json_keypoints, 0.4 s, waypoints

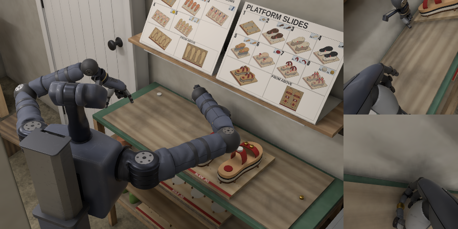R 645 -315 805, 0 0 -100, 61 -80 0, 3, tips 18 33 106, 18 59 108, 7 44 65, -10 41 58, -22 41 52. L 492 111 921, 0 0 -100, -64 77 0, 72, tips 15 12 123, 15 -105 123, 6 -43 74, -10 -41 66, -22 -39 60. Base. Camera -837 -717 1991, 74 32 -59, 39 -92 -1
{"right": {"points": [645.3, -315.4, 925.1, 637.8, -305.7, 805.2, 652.0, -324.4, 805.1], "thumb": [17.8, 33.1, 106.3], "index": [18.3, 58.7, 108.1], "middle": [6.8, 44.4, 64.6], "ring": [-10.2, 41.4, 57.9], "little": [-21.5, 40.6, 52.5]}, "left": {"points": [491.8, 110.8, 1041.1, 462.3, 145.8, 921.1, 521.1, 75.5, 921.1], "thumb": [15.2, 12.4, 122.9], "index": [14.8, -105.3, 123.4], "middle": [5.7, -43.2, 74.3], "ring": [-10.2, -40.5, 66.1], "little": [-21.7, -38.8, 60.0]}, "base": [0.0, 0.0, 0.000]}

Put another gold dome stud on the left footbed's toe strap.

{"right": {"points": [641.2, -315.1, 932.0, 635.9, -307.5, 811.9, 648.3, -323.2, 812.1], "thumb": [18.2, 36.1, 104.5], "index": [19.5, 54.6, 106.0], "middle": [6.7, 44.7, 64.5], "ring": [-9.7, 41.0, 58.4], "little": [-21.2, 40.9, 52.3]}, "left": {"points": [491.9, 110.7, 1041.1, 462.4, 145.7, 921.0, 521.3, 75.4, 921.1], "thumb": [15.1, 12.6, 123.3], "index": [14.8, -105.4, 123.4], "middle": [6.2, -43.6, 73.7], "ring": [-10.2, -40.6, 65.8], "little": [-21.2, -38.8, 59.5]}}
